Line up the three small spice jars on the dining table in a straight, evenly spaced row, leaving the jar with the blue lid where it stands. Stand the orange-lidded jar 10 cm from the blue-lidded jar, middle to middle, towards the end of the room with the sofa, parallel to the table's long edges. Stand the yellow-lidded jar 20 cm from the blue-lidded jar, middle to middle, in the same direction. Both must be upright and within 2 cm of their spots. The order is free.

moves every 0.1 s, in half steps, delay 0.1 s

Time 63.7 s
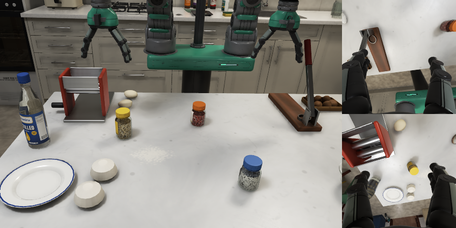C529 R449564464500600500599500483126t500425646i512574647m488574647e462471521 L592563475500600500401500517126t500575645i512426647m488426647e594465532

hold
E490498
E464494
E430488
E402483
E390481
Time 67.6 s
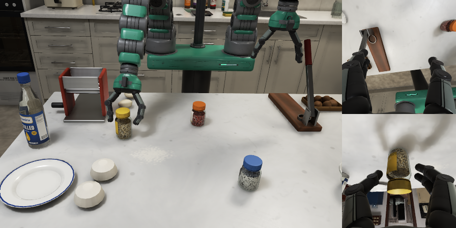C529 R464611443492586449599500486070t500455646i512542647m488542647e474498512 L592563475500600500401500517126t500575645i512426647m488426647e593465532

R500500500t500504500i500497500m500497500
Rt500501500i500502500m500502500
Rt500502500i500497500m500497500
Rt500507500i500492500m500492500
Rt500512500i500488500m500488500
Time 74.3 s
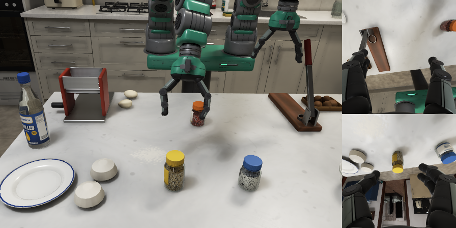C529 R512584411492585448599501487084t500449645i512550647m488550647e510496500 L592563475500600500401500517126t500575645i512426647m488426647e594465532

R527508606503496501500
R527508606503494501500
R526512607502492499500
R527508609502494499500
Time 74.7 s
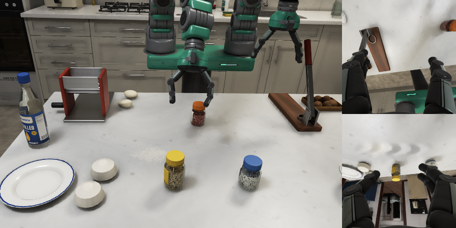C529 R517586433494585448600501490084t500449645i512550647m488550646e516487516 L592563475500600500401500517126t500575645i512426647m488426647e594465532

R527508606502494499500
R527508606503494501500
R527512606502494499500
R528510608502494499500
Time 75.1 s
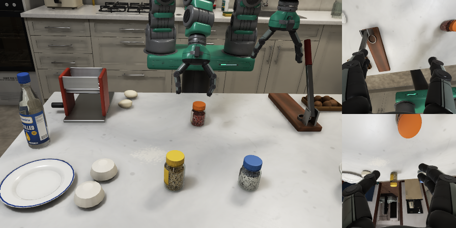C529 R522587455496585448600501495084t500449645i512550647m488550646e521481531 L592563475500600500401500517126t500575645i512426647m488426647e594465532

R528512603503494498500
R526520591503494498500
R522528572502494499500
R517532539
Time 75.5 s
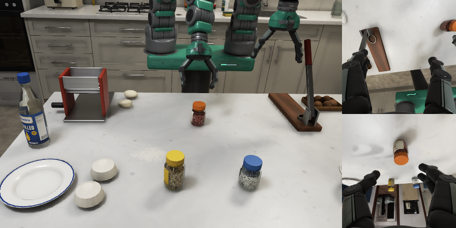C529 R527591474500585448600500498084t500449645i512550647m488550646e525479546 L592563475500600500401500517126t500575645i512426647m488426647e594465532

R507534512503498501500
R503522496
hold
hold
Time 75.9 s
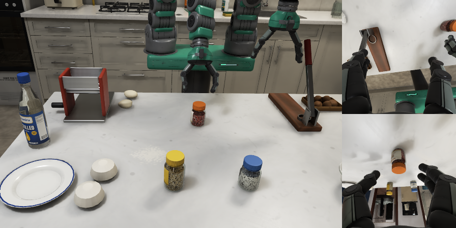C529 R529596477500586449600500500084t500449645i512550647m488550646e529482547 L592563475500600500401500517126t500575645i512426647m488426647e593465532

hold
R499524487500498500500t500505500i500496500m500495500
R499548473
R497568463i500495500m500495500
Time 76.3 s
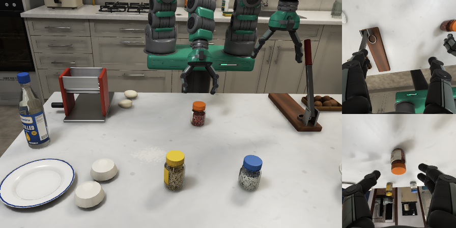C529 R529599476500586449600500501080t500451645i512548647m488548646e528483545 L592563475500600500401500517126t500575645i512426647m488426647e593465532

R497572458t500502500i500495500m500495500
R497566463
R501546469497498499500t500502500i500497500
R501530481t500503500m500499500
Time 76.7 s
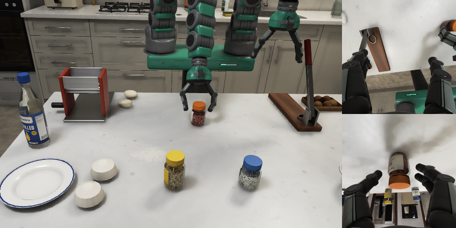C529 R528612468500586449600500501072t500454645i512543647m488543646e531495533 L592563475500600500401500517126t500575645i512426647m488426647e593465532

R500520488t500504500i500496500m500496500
R501510493t500502500i500499500m500499500
Rm500501500
Ri500501500m500502500
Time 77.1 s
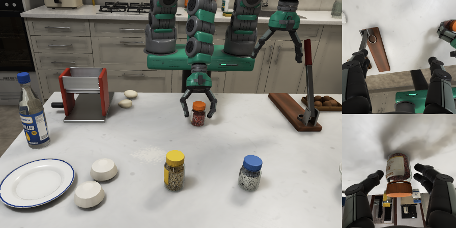C529 R528616466501586448600500501066t500457645i512541647m488540646e531499529 L592563475500600500401500517126t500575645i512426647m488426647e593465532

hold
Rt500503500i500497500m500497500
Rt500508500i500491500m500491500
Rt500512500i500488500m500488500
Rt500504500i500497500m500497500
Rt500506499i500496499m500496499
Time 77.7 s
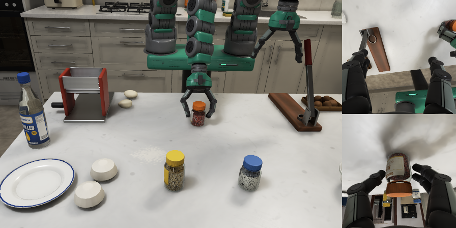C529 R528616466501586448600500502054t500464645i512534647m488535647e531499529 L592563475500600500401500517126t500575645i512426647m488426647e593465532

Rt500512497i500491498m500492498
Rt500519495i500485497m500486497
Ri500485497
Rt500519495i500483496m500485497
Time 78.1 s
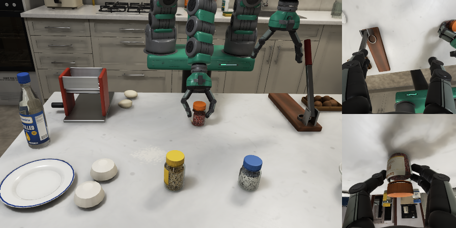C529 R528616466501586448600500502047t500468645i512533646m488531646e531499529 L592563475500600500401500517126t500575645i512426647m488426647e593465532

Ri500483496
Rt500520495
Rm500487497
hold
R500496500
R500480500
R500460496
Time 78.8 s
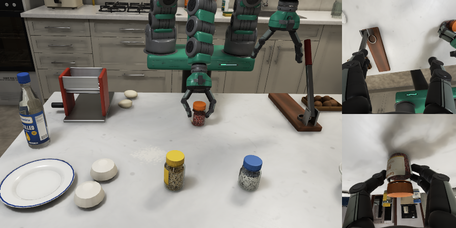C529 R528616466501586448600500502046t500468645i512532646m488530646e531499529 L592563475500600500401500517126t500575645i512426647m488426647e593465532

R501442477500502500500
R501438456
R503452427500504500500
R502472405
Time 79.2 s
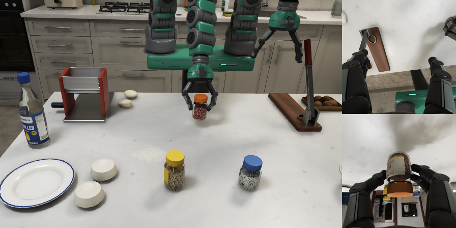C529 R529605461500586448600500501046t500468645i512532646m488530646e528492530 L592563475500600500401500517126t500575645i512426647m488426647e593465532

R502490393500504500500
R503494391
R502500393500504500500
R504500392e497542433
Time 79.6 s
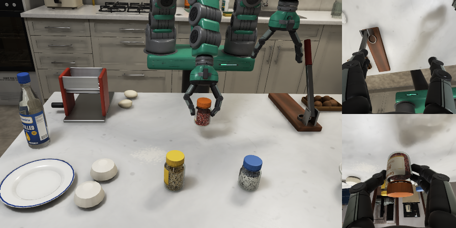C529 R529602441499586449600500498046t500468645i512532646m488530646e524494518 L592563475500600500401500517126t500575645i512426647m488426647e593465532

R504502392498504501500e495548434
R507502393497504499500
R504500392497504499500
R501500392497504499500
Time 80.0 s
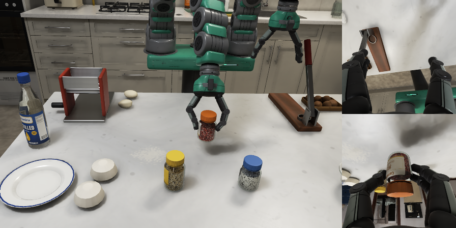C529 R530602418497586450600500495046t500468645i512532646m488530646e523503503 L592563475500600500401500517126t500575645i512426647m488426647e593465532

R506504391
R507508393497502499500e488576426
R503522407497502499500e495582434
R500540427
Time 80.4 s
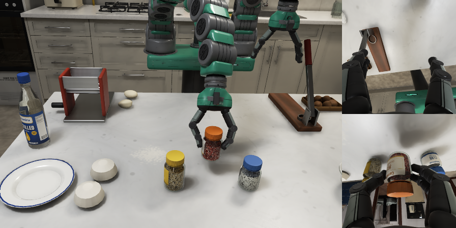C529 R531602396496586450600500493046t500468645i512532646m488530646e519517488 L592563475500600500401500517126t500575645i512426647m488426647e593465532

R500546459 L500500500
R505542484
R502526499 L500500500
R500512500
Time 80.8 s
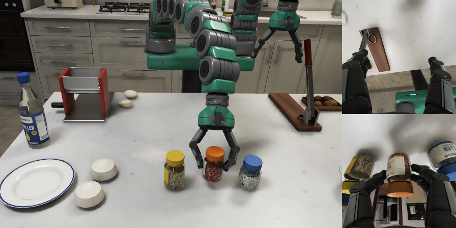C529 R530610386496586449600500492046t500468645i512532646m488530646e518531480 L592563475500600500401500517126t500575645i512426647m488426647e594465532

L500500500
hold
R503500501
R503510501
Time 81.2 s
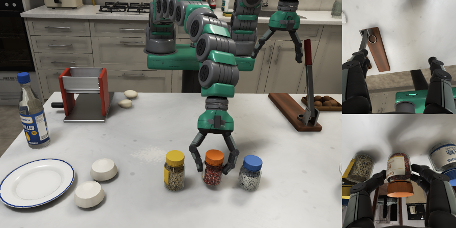C529 R530612386496586449600500492046t500468645i512532646m488530646e518532480 L592563475500600500401500517126t500575645i512426647m488426647e594465532

R504520500
R503520501500502500500
R503512501
R500506500
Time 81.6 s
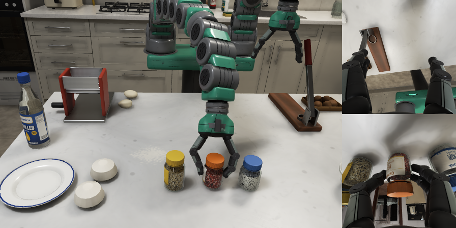C529 R531615386496586449600500492046t500468645i512532646m488530646e519534480 L592563475500600500401500517126t500575645i512426647m488426647e594465532

hold
hold
hold
R500500500t500510498i500491499m500493499
Rt500501500i500499500m500499500
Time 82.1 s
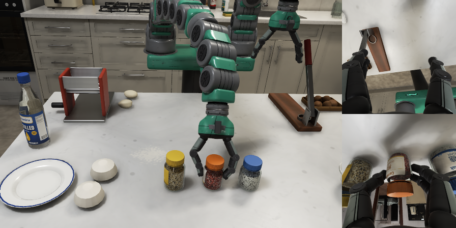C529 R531616386496586449600500492046t500468645i512532646m488530646e519535480 L592563475500600500401500517126t500575645i512426647m488426647e594465532

Rt500499500i500501500m500501500
Rt500499500i500502500m500502500
Rt500499500i500502500m500502500
Rt500498500i500503500m500503500
Rt500493500i500506500m500507500
Ri500505500
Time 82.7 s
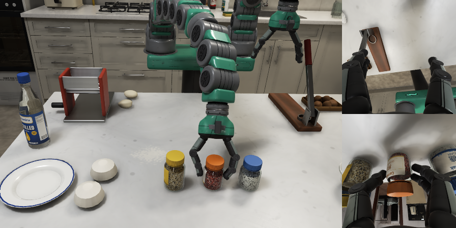C529 R531616386496586449600500492052t500465645i512535647m488533646e519535480 L592563475500600500401500517126t500575645i512426647m488426647e594465532

hold
hold
hold
hold
R500480504t500495500i500505500m500506500
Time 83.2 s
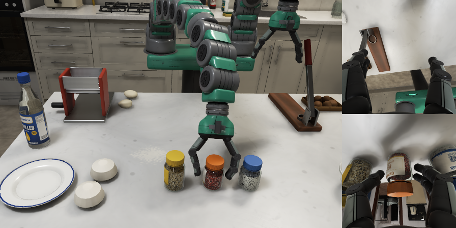C529 R531616386496586449600500492064t500459645i512540647m488539646e519535480 L592563475500600500401500517126t500575645i512426647m488426647e594465532

R500456509t500489500i500511500m500511500
R501430513t500484500i500516500m500516500
R503414517t500482500i500518500m500518500
R503404521t500483500i500518500m500517500
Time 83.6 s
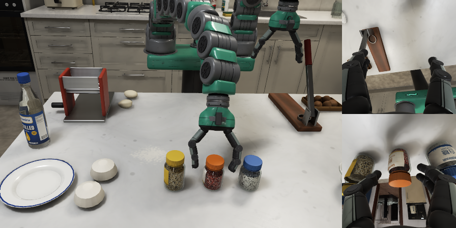C529 R531608388496586449600500492083t500449646i512549647m488549646e519528482 L592563475500600500401500517126t500575645i512426647m488426647e594465532

R501400527500500500500t500485500i500518499m500516500
R499396531t500486500i500511500m500510501
R500402532t500493500i500507500m500508500
R501412530t500496500i500503500m500504500
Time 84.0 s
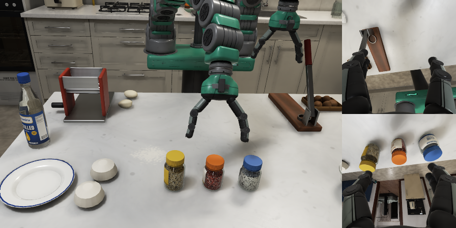C529 R531588393496585448600500492125t500429646i512571647m488570647e519511488 L592563475500600500401500517126t500575645i512426647m488426647e594465532

R501434527
R500462516
hold
hold
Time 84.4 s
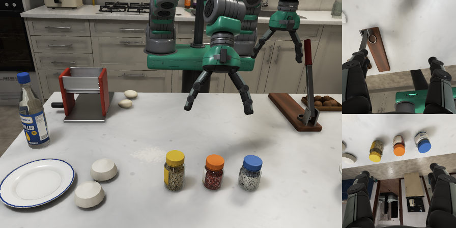C529 R531573398496585448600500492126t500425646i512574647m488574647e519500494 L592563475500600500401500517126t500575645i512426647m488426647e594465532

R500502500
hold
hold
hold
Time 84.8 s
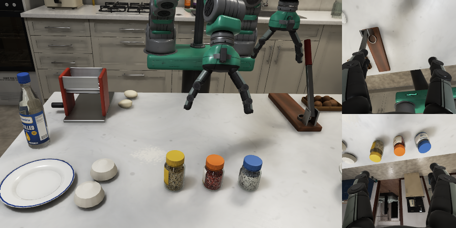C529 R531574398496585448600500492126t500425646i512574647m488574647e519500494 L592563475500600500401500517126t500575645i512426647m488426647e594465532

hold
hold
hold
hold
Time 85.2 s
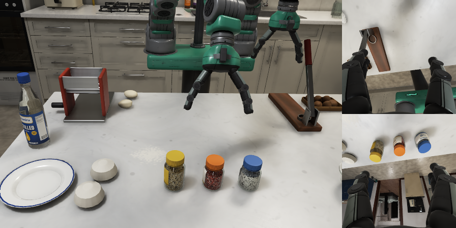C529 R531574398496586448600500492126t500425646i512574647m488574647e519500494 L592563475500600500401500517126t500575645i512426647m488426647e594465532

hold
hold
hold
hold
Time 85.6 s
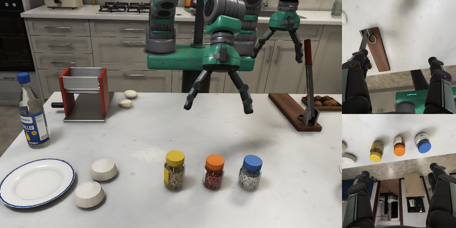C529 R531574398496586448600500492126t500425646i512574647m488574647e519500494 L592563475500600500401500517126t500575645i512426647m488426647e594465532

done
